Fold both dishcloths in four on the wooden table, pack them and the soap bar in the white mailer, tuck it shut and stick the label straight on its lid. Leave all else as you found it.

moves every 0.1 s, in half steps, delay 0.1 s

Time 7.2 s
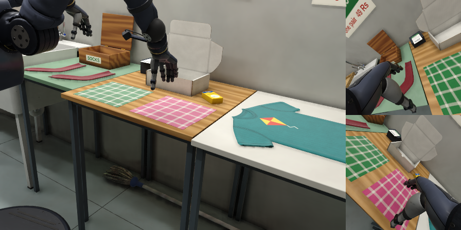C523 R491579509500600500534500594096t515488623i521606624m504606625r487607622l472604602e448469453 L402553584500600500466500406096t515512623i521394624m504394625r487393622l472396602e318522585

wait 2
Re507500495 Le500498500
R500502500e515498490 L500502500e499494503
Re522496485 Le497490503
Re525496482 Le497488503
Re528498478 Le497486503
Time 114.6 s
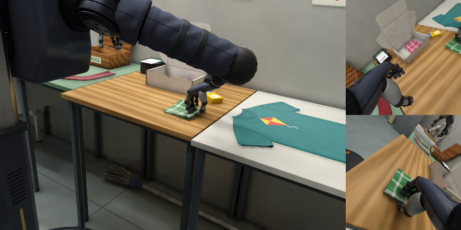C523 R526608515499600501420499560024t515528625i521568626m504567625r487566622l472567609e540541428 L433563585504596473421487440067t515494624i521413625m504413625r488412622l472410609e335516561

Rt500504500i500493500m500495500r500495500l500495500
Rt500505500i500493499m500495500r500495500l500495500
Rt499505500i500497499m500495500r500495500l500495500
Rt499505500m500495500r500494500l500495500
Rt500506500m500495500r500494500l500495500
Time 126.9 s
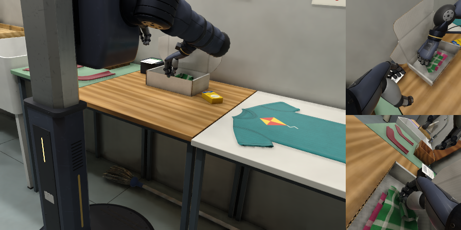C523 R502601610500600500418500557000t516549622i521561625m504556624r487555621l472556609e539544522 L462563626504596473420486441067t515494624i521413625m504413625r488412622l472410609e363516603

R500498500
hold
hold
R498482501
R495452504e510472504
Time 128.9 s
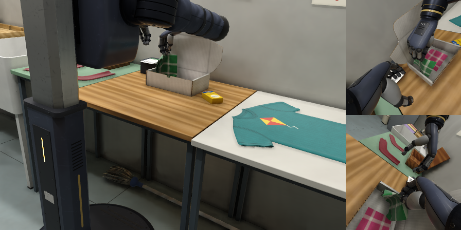C523 R495573615500600500418500557000t516549622i521561625m504556624r487555621l472556609e539531528 L462563626504596473420486441067t515494624i521413625m504413625r488412622l472410609e363516603

hold
hold
hold
hold
hold
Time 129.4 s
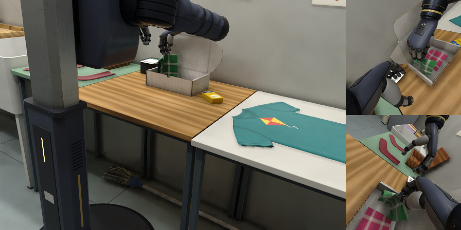C523 R495573615500600500418500557000t516549622i521561625m504556624r487555621l472556609e539531528 L462563626504596473420486441067t515494624i521413625m504413625r488412622l472410609e363516603

hold
hold
hold
hold
hold
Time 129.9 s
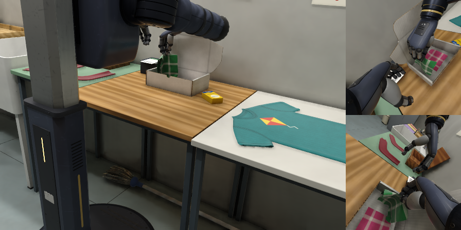C523 R495573615500600500418500557000t516549622i521561625m504556624r487555621l472556609e539531528 L462563626504596473420486441067t515494624i521413625m504413625r488412622l472410609e363516603

hold
hold
hold
hold
hold
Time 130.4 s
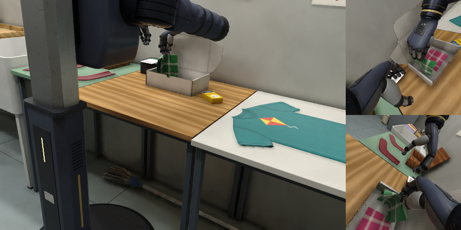C523 R495573615500600500418500557000t516549622i521561625m504556624r487555621l472556609e539531528 L462563626504596473420486441067t515494624i521413625m504413625r488412622l472410609e363516603

hold
hold
hold
hold
hold
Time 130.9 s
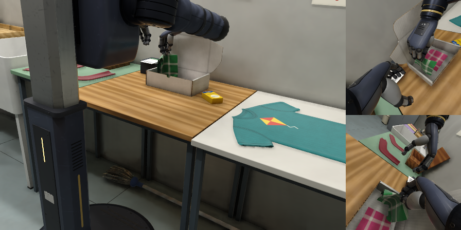C523 R495573615500600500418500557000t516549622i521561625m504556624r487555621l472556609e539531528 L462563626504596473420486441067t515494624i521413625m504413625r488412622l472410609e363516603

hold
hold
hold
hold
hold
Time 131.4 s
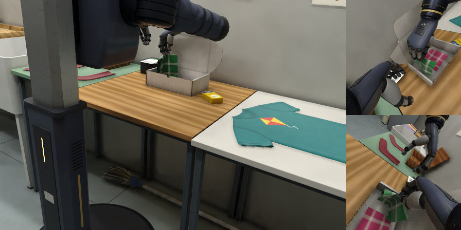C523 R495573615500600500418500557000t516549622i521561625m504556624r487555621l472556609e539531528 L462563626504596473420486441067t515494624i521413625m504413625r488412622l472410609e363516603

R513512490e513500489
R531526479
R543526472
R544518470
R545516472
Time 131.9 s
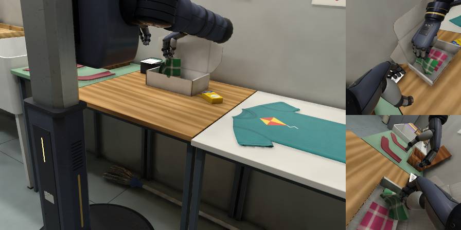C523 R502578610500600500418500557000t516549622i521561625m504556624r487555621l472556609e545533522 L462563626504596473420486441067t515494624i521413625m504413625r488412622l472410609e363516603

R543520472
R541522473
R541526473
R541530473
R537532475e519510471
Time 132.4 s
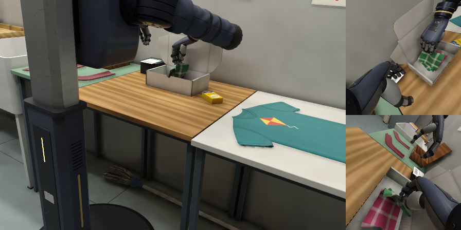C523 R512583604500600500418500557000t516549622i521561625m504556624r487555621l472556609e550536515 L462563626504596473420486441067t515494624i521413625m504413625r488412622l472410609e363516603

R534536476
R532540479
R528544483
R524548484
R515550490
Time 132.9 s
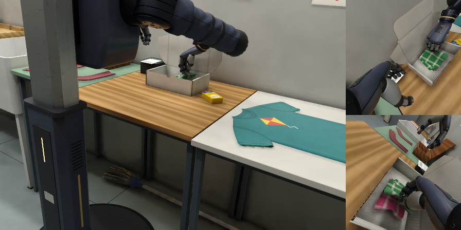C523 R521593598500600500418500557000t516549622i521561625m504556624r487555621l472556609e553540509 L462563626504596473420486441067t515494624i521413625m504413625r488412622l472410609e363516603

R507550495
R500530500
R498510501
R500500500
hold
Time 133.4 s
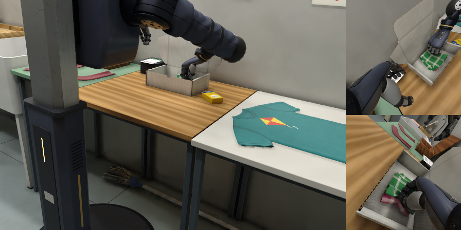C523 R523603596500600500418500557000t516549622i521561625m504556624r487555621l472556609e551545507 L462563626504596473420486441067t515494624i521413625m504413625r488412622l472410609e363516603

Rt503522488i500488496m500497499r500502500l500502500
Rt497486501i500508500m500505501r501507499l500507500
Rt497485502i499510501r502507500
Rt497484502i499511501r501508500
Rt497481501i500512501r500510501
Rt497481500i500511500r500510501
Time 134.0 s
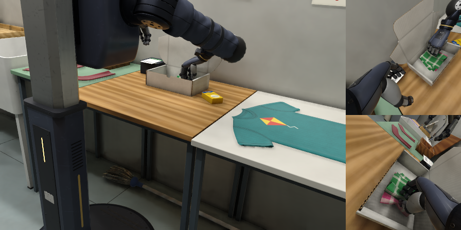C523 R523603596500600500418500557016t513535624i520571626m504561625r489563621l472563609e552545507 L462563626504596473420486441067t515494624i521413625m504413625r488412622l472410609e363516603

Ri500511500r500510501
Ri500510499r499510500
Rr499510500
Rr499509499
Ri500501500
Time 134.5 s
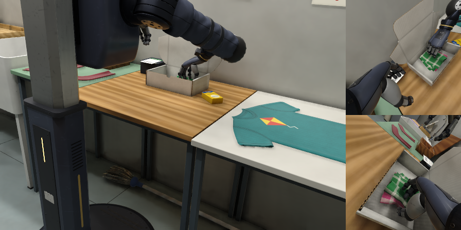C523 R523603596500600500418500557040t511518624i521586625m504561625r488578622l472563609e552545507 L462563626504596473420486441067t515494624i521413625m504413625r488412622l472410609e363516603

hold
Rr500501500
Rt503501501i500496501m500503501r500496501l500503500
R498474501t505492501i500497500m500521500r500501500l500520501
R494434502t504484501i500506500m500529500r500510500l500526500e516466502
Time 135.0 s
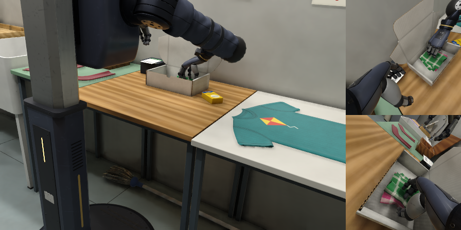C523 R523602596500600500418500557041t512518624i521585626m504563626r487582622l472565609e552545507 L462563626504596473420486441067t515494624i521413625m504413625r488412622l472410609e363516603

R494406502t502483500i500510500m500525500r500513500l500524498
R494404500m500516500l502512497
R502422495500512500500l501507497
R511450489500532500500t500498500
R517472483498546501500m500501499
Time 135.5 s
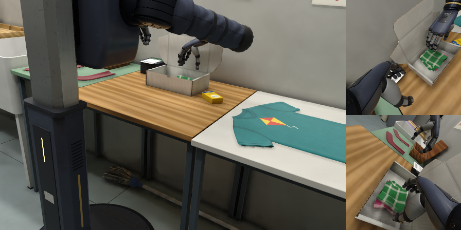C523 R523580596501600500425500566079t515500624i521594626m504594626r487594622l473595607e558535504 L462563626504596473420486441067t515494624i521413625m504413625r488412622l472410609e363516603

R518484480500554500500l500501500
R520490479500558500500e527482453
R522494479501560502500e525480454
R523494478501560502500e519488460
R523496476500560500500
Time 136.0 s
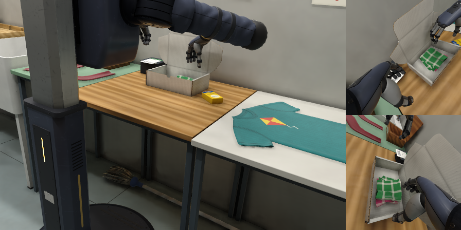C523 R528577591500600500463500593080t515499625i521594626m504594625r487594622l473596607e563531495 L462563626504596473420486441067t515494624i521413625m504413625r488412622l472410609e363516603

R523496476498560501500 L513498521498492501500
R523496476498560501500 L530494555496482501500
R523496476500560500500 L541492576494476502500
R523498476500560500500 L546492583494472502500
R518500476500560500500 L545492581495472504500
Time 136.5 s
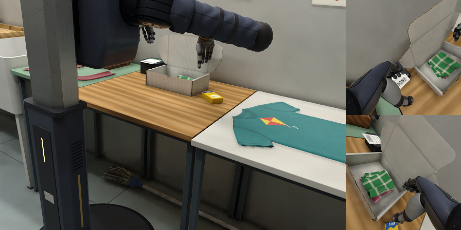C523 R535576583500600500524500597080t515499625i521594626m504594625r487594622l473596607e566531487 L470561640507595469431483430067t515494624i521413625m504413625r488412622l472410609e375516607

R516500474500560500500 L542492580497472503500e577488515
R516502470500560500500 L530494559498480501500e558488509
R517506461498560501500 L515498528500490500500
R515510455498560501500
R512514454498558501500e495508509
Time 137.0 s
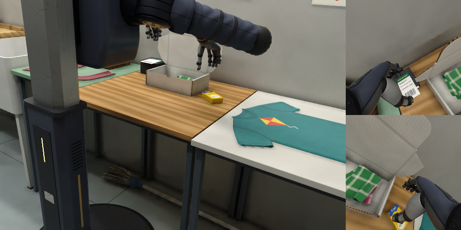C523 R539577576500600501568500573080t515499625i521594626m504594625r487594622l473596607e565534488 L477560652510594468442479421067t515494624i521413625m504413625r488412622l472410609e387514609

R511520457498554501500
R516528459498550501500
R526542462498534501500
R535558464497516499500
R532550472499504498500 L499498498
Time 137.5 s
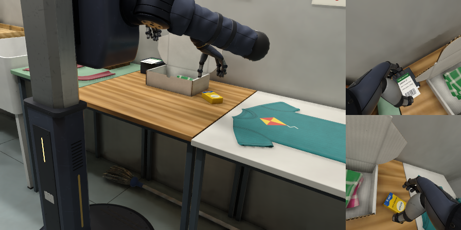C523 R546586564500600500592500539080t515499625i521594626m504594625r487594622l473596607e564539484 L476560652510594469442480421067t515494624i521413625m504413625r488412622l472410609e387514609

R515524488
hold
R498500501
hold
R500518500
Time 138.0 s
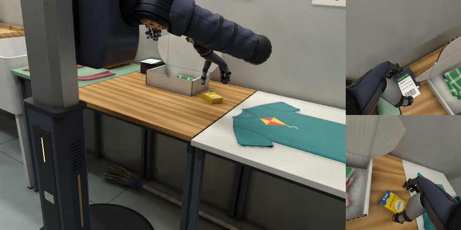C523 R547590562501600500592499539080t515499625i521594626m504594625r487594622l473596607e564540481 L476560652510594469442480421067t515494624i521413625m504413625r488412622l472410609e387514609

R500544500
R500558500
R498556501500498500500e493516498
R500550500
R502544499
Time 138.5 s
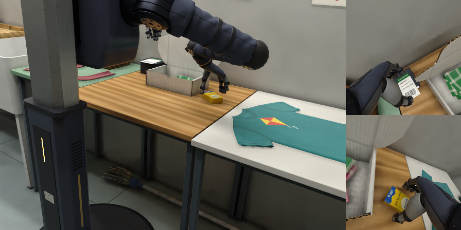C523 R547602562500600500592500540080t515499625i521594626m504594625r487594622l473596607e563544481 L476560652510594469442480421067t515494624i521413625m504413625r488412622l472410609e387514609

R499532498
R500514500
hold
hold
Rm500499500
Rt500508500i500492500m500490500r500491500l500492502
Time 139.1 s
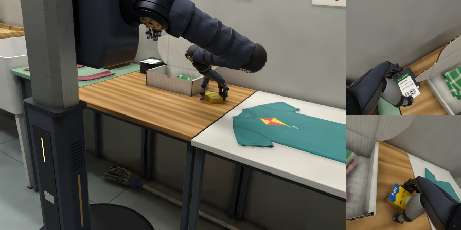C523 R548607562500600500592499540080t515499625i521594626m504594625r487594622l473596607e562546481 L476560652510594469442480421067t515494624i521413625m504413625r488412622l472410609e387514609

Rt500511500i500489500m500488500r500489500l500489502
Rt500511500i500489500m500488500r500489500l500490502
Rt500510500i500490500m500488500r500488500l500487500
Rt500510500i500489500m500488500r500488500l500487500
Rt500510500i500488500m500502500r500489500
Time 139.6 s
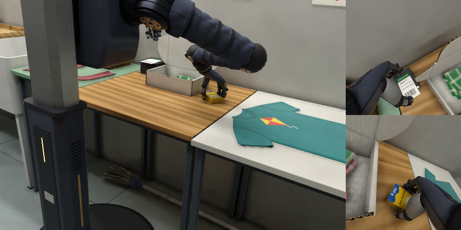C523 R548607562500600500592499540052t515512625i521580626m504579625r487579622l473579609e562546481 L476560652510594469442480421067t515494624i521413625m504413625r488412622l472410609e387514609

Rt500507499i500499499m500501499r500499500l500501500
Rt500522496i500494498m501498498r500500499l500504500
Rt502535492i500487497m501491498
Rt501533492i500483497r501495499l500499500
Rt501534491i500479496m500488498r501495499
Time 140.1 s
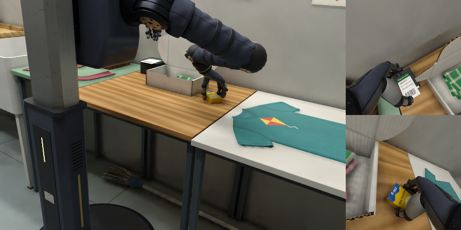C523 R548607562501600500592499540049t516515624i521579625m504578625r487578622l472577609e562546481 L476560652510594469442480421067t515494624i521413625m504413625r488412622l472410609e387514609

Rm500487498
Rl500498500
Rm500488498
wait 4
Rt500535490l501498500
hold
hold
hold
R500494500
R500484500
R500464500t499535491
R500446500
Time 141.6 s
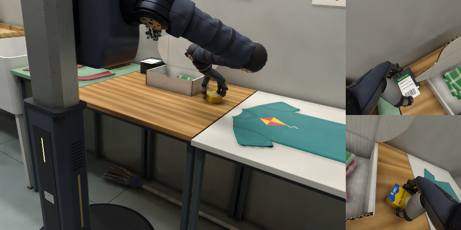C523 R548604562500600500592500540049t516514624i521578625m504578625r488577622l473576609e562545481 L476560652510594469442480421067t515494624i521413625m504413625r488412622l472410609e387514609

R500432500e512470504
R500428500e513468506
R500444500e510476503
hold
R500494500
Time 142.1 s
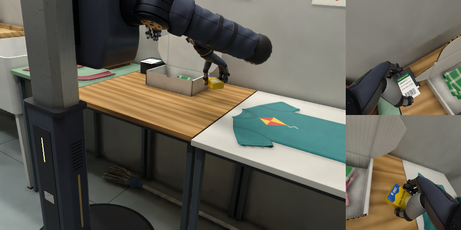C523 R548589562501600500592499540049t516514624i521578625m504578625r488577622l473576609e565540481 L476560652510594469442480421067t515494624i521413625m504413625r488412622l472410609e387514609

hold
hold
R487478510
R466448528
R458436551
R462444573
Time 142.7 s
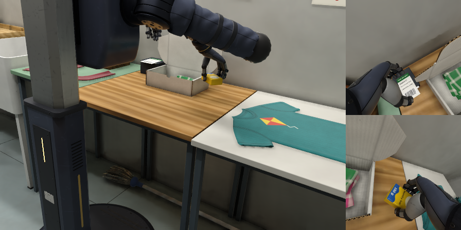C523 R545584565500600500592500540049t516514624i521578625m504578625r488577622l473576609e564539486 L477560652510595469442480421067t515494624i521413625m504413625r488412622l472410609e387514609

R462460584e467484590
R452478586e459488592
R438492583e449496589
R425500577e440502586
R419504573e435502580
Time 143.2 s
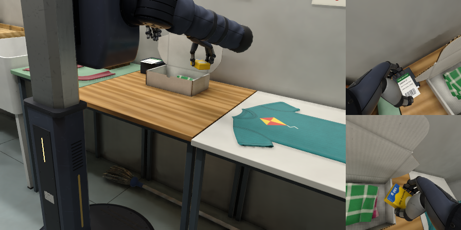C523 R530576588500600500592500540049t516514624i521578625m504578625r488577622l473576609e551536514 L477560652510594469442480421067t515494624i521413625m504413625r488412622l472410609e387514609

R418506571e429502576
R429516560e434506561
R444532548e442510544
R463550532
R481562516t498535491m501488497
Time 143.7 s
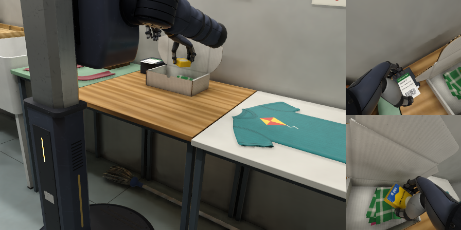C523 R513580604501600500592500540049t516514624i521578625m504578625r488577622l473576609e536537528 L476560652510594469442480421067t515494624i521413625m504413625r488412622l472410609e387514609

R493572505
R498576501
R500566500
R499546498
R499524498
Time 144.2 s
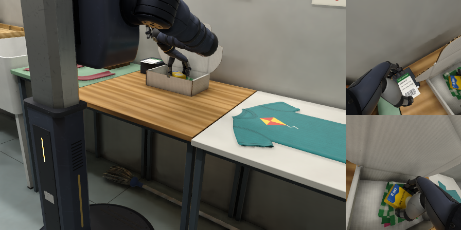C523 R510598606501600500592500540049t514513624i521577625m505577625r488577622l473576609e530546528 L476560652510594469442480421067t515494624i521413625m504413625r488412622l472410609e387514609

hold
R502500499
Rt501536491i499482497e503494501
hold
hold
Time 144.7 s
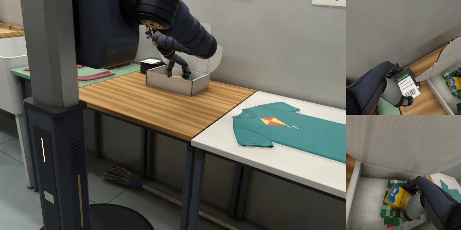C523 R510602606501600500592499540049t514514624i521578625m505577625r488577621l473576609e530547528 L476560652510594469442480421067t515494624i521413625m504413625r488412622l472410609e387514609

Rt500534492m500489497
Rt500517498i500491499m500495499r500498500l500499500
Rt500499500i500501500m501500500r500501500l500501500
Rt500499500i500502500m500502500r500502500l500502500
Rt500498500i500503500m500503500r500503500l500503500
Rt500498500i500504500m500504500r500504500l500504500
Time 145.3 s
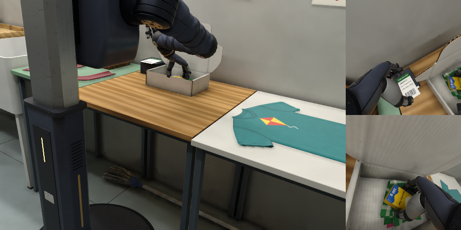C523 R510602606501600500592499540053t515511625i521579626m505579625r487579622l473578609e530547528 L476560652510594469442480421067t515494624i521413625m504413625r488412622l472410609e387514609

Rt500492499i500508500m500508500r500508500l500511500
R500500500t500494499r500508500l500507501
Rt500497500
Rr500502500l500502500
Rt500502500
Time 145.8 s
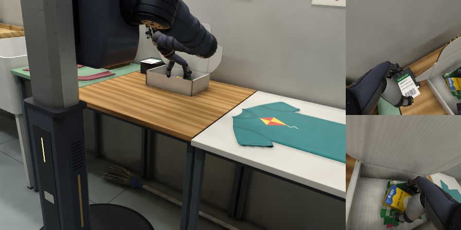C523 R510602606501600500592499540067t514505624i521587626m505587625r487588622l473587610e530547528 L476560652510594469442480421067t515494624i521413625m504413625r488412622l472410609e387514609

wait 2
R500494500
R500486500
R500460500
R501426497
R505408496e522458506
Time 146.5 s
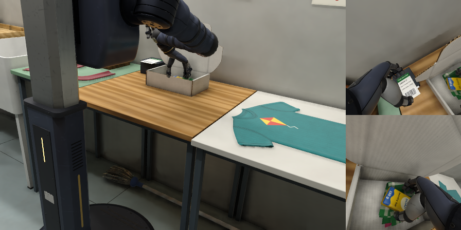C523 R510593606500600500592499540066t515506624i521587626m505587625r487588622l473588610e532543528 L476560652510594469442480421067t515494624i521413625m504413625r488412622l472410609e387514609

R512408491e525456503
R535422475500490506500e552466475
R566440455501478513500e588476433
R592454438502472516500e605484400
R603460429503470518500e600486383
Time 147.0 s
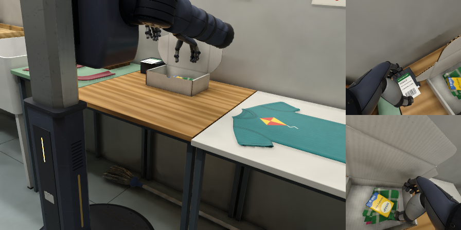C523 R520575599495600501587504549066t515506624i521588626m505587625r487588622l473588610e543536522 L476560652510594469442480421067t515494624i521413625m504413625r488412622l472410609e387514609

R605464428503468518500e588484375
R601464430503468518500
R599466439503470518500
R597466451505470517500
R591472479503472514500
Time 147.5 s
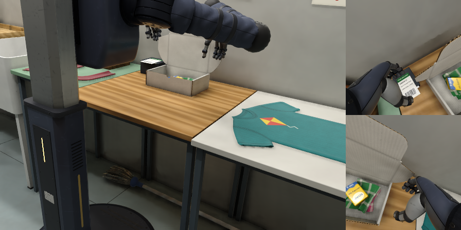C523 R549564580476597500565516574066t515506624i521588626m505587625r487588622l473588610e566531485 L476560652510594469442480421067t515494624i521413625m504413625r488412622l472410609e387514609

R581478515503476512500
R573484553502480510500
R565490577501484508500
R545494566500488506500
R519498531
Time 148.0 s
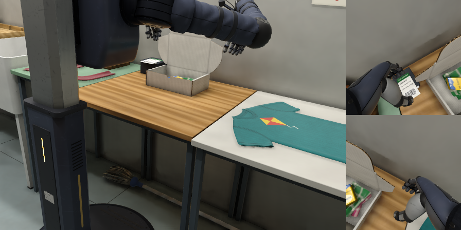C523 R566561591468595497550520584066t515506624i521588626m505587625r487588622l473588610e565529491 L476560652510594469442480421067t515494624i521413625m504413625r488412622l472410609e387514609

hold
hold
R496500500t500502500m499499500r500499500 L503498497t500498500i500502500m500501500
R482500514t500506500i500496499m499495500r500495500l499498500e498494505 L518500491t500494500i500506500m500505500r500504500l500505500
R466500524t500506500l499498500 L533502480t500494500
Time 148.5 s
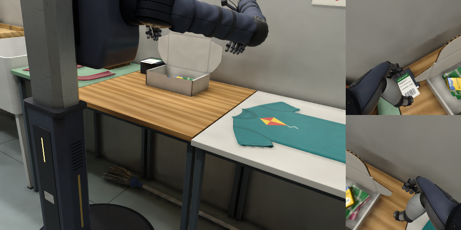C523 R567560593467594497549520585065t515507624i521587626m504587625r487587622l473588610e564528495 L477560652510594469442480421065t515493624i521414625m504413625r488412622l472410609e387514609

R459498527t500506500i500496500m500495500r500495500l499499499 L543500472t500494500i500506500m500505500r500504500l500504500
R456500526t500505500i500494500m500495500r500495500l499502499 L543500472t500495500i500505500m500505500r500505500l500504500
R456500526t500504500m500495500r500495500l499503498 L543498472t500496500i500505500m500505500r499505500l500505500
R458500525t500504500i500495500m500495500r500495500l499506498 L539500474t500496500i500505500m500505500r499505500
R468498521t500503500i501495500m500495500r500495500l499508498 L532500479t500496500i500505500m500505500r500505500l500505500
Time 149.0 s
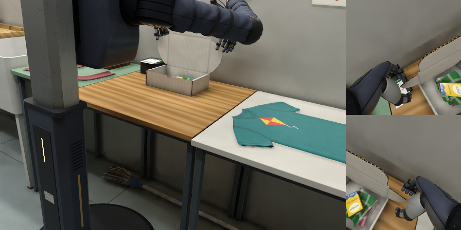C523 R556560600468595496549520585048t515515624i520579625m504579625r487579622l473583611e561528501 L488560645510594469442480421048t515485624i521423625m504422625r487420622l473419609e394514610

R476500516t500504500m500495500r500495500 L522500485t500496500i500505500m500505500r500506500l500505500
R490500506i500496500m500495500r500495500 L510498494t500496500i500505500m500505500r500506500l500505500
R496500501t500503500i500496500m500495500r500495500 Lt500496500i500504500m500505500r500506500l500505500
Rt500503500i500496500m500495500r500495500 L500500500498500501500i500505500m500505500r500506500l500505500
R500500500498500501500t500503500i500496500m500495500r500495500 Lt500496500i500504500m500505500r500506500l500505500
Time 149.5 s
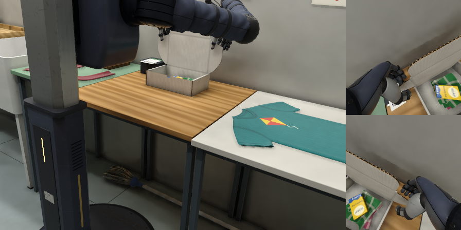C523 R552560603468595496549520585035t515520624i521572625m504570625r488571622l472590609e559528505 L492560642510594468442479421034t516479624i521431625m504430625r487430622l472428609e398514609

Rt500503500i500496500m500495500r500495500 Lt499496500i500504500m500505500r500506500l500505500
Rt500503500i500496500m500495500r500495500 Lt499496500i500504500m500505500r500506500l500505500
Rt500503500i500496500m500495500r500495500 Lt500496500i500504500m500505500r500506500l500505500
Rt500503500i500496500m500495500r500495500 L499498498498502501500t500496500i500505500m500505500r500506500l500505500
R500500500499498503500t500503500i500496500m500495500r500495500 Lt500496500i500505500m500505500r500506499l500505500
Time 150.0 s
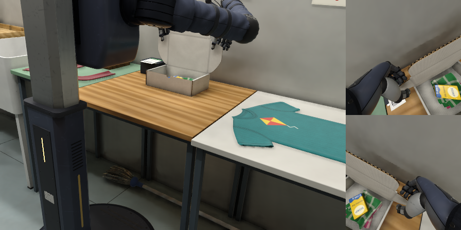C523 R552560603467594496549521585025t515524624i521566625m504563625r488564622l472590609e559528505 L492560642509594468442479421023t515474624i521436625m504437625r487438622l472435609e398514609

Rt500503500i500496500m500495500r500495500 Lt500496500i500505500m500505500r500506499l500505500
Rt500503500i500496500m500495500r500495500 Lt500495500i500505500m500505500r500506500l500505500
Rt500503500i500496500m500495500r500495500 L500500500t500495500i500505500m500505500r500505500l500505500
Rt500503500i500496500m500495500r500495500 Lt500495500i500505500m500506500r500505500l500505500
Rt500504500i500496500m500494500r500495500 L500500500499500503500t500495500i500505500m500506500r500503500l500506500
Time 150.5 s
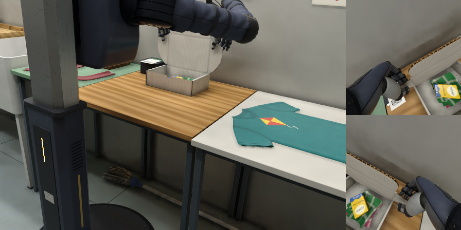C523 R552560603466594495548522585014t515529624i521560625m504555626r488555622l472590609e559528506 L492560642509594467441478422007t515467624i521445626m504446626r487448622l472443609e398514609

R500500500498500501500i500496500m500499499r500496500 Lt500495500i500505500
Rt500504500i500496500 Lt500497500
R499498498498504501500t500504500i500495500 L500500500500496500500t501488496i499506497m501504498r500504500l501504500
R499498496498508501500i500495500m500501500 L499500498498492501500t503476490i499511494m501507496
R498500494498520501500t500504500i500495500 L496500495497480499500t504467483i499515491m501509494r501505498e492492501
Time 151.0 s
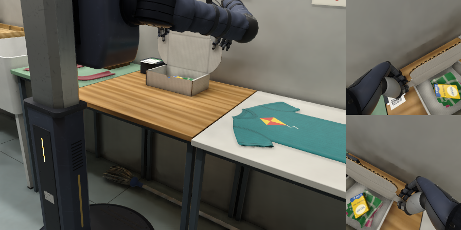C523 R552560603466594494550523584005t515534624i521554625m504554625r488552622l472590609e559527506 L492560642508594467443477421000t515464624i521449625m504449626r487450622l472449610e399514609

R494500491499532503500i500497500 L494498491497468499500t504469484i499515492r502506497
R491500488499538503500t500504500i500500499 L494498490498462501500t504469485i499517493m500510495
R491500488498538501500t501510496i499493497m501498499r500497499 L493498488498460501500i501517493
R489502489502538499500t503522490i499488494m501494497r501495498l501499500 L495498487499460498500m501510495r501505497
R487502490504538500500t504531484i498482492m501492496r501493497l501498501e504500494 L495500487501462497500i498515492
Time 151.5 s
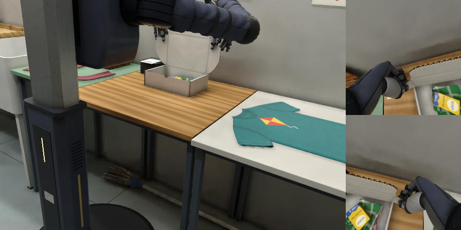C523 R550560601464593504572525565000t515537624i521550625m504554624r487553623l472591609e560528504 L491560640519593469470476408000t515463624i521450625m502450625r488451622l473451609e396512610

R487502490504538500500 L496500484501462497500
R486502491504538500500t504529486l500498501 L497500482501462497500e500492500
R484502491504538500500 L497500482502462495500e504490500
R484504491504538500500l500499500 L499502481502462495500r500504498
R481504490506538500500l501501500 L498502479502462493500
